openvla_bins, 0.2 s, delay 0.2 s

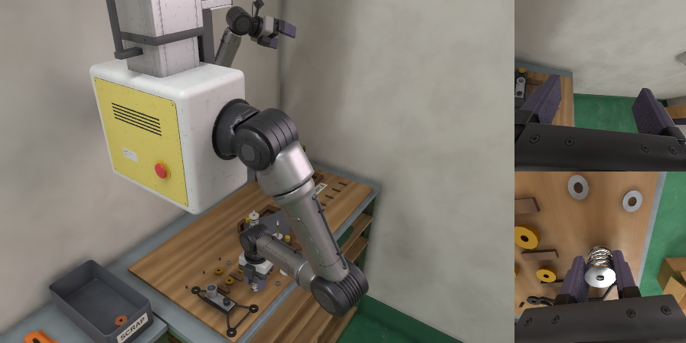R -3 345 1220, 1 86 51, 86 25 -45, 33. L 88 -460 1332, 84 13 53, 54 -8 -84, 94. Base. Camera 972, -1 -86 -51

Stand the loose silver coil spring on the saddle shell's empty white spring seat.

137 94 136 128 128 128 64 128 128 128 128 128 128 255 128 128 128
